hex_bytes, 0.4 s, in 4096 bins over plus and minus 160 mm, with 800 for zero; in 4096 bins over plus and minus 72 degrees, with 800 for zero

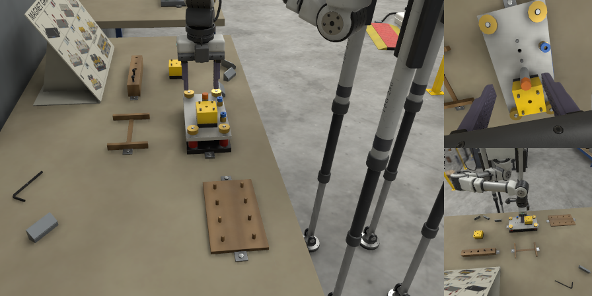R -44 477 943, 0 100 0, 99 0 12, 64. Base. Camera 608, 1 58 81, 100 -2 0

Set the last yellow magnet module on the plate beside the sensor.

DB87067F67FE7FB8156B3800800800
